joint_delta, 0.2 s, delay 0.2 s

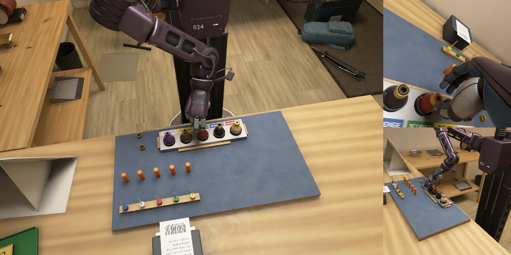R joints 117 21 -132 125 59 -73 133, 461 -79 109, 2 -1 -100, 92 -39 2, 22, tips 12 22 104, 20 57 105, 5 57 105, -8 34 55, -18 33 50. Torso joints 681. Base. Camera 914 -144 719, -59 4 -81, 15 99 -6

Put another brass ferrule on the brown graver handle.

R547590465537483523445501t500499500i500501500m500501500r500500500l500500500 B500500500
